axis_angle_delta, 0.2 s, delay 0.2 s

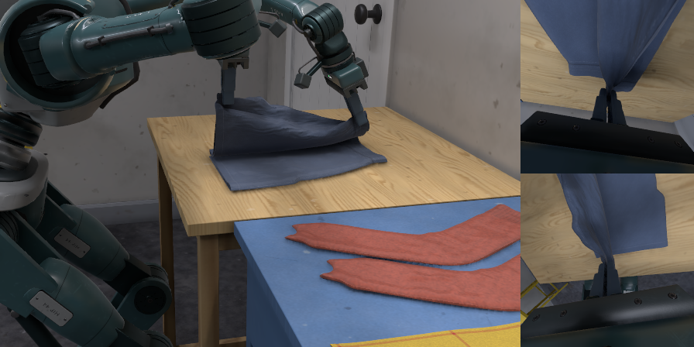R 326 -92 935, -1 18 -98, 9 -98 -18, 3. L 600 -31 872, 43 7 -90, -9 100 4, 5. Base. Camera 191 -1270 1212, 16 93 -34, 99 -16 2

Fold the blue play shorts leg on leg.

right position: 0.3 -3.3 -2.8; rotation: 0.99 0.12 0.03 6.0; gripper: 0.0
left position: 0.1 -1.5 -1.1; rotation: 0.97 0.25 0.00 1.2; gripper: 0.2
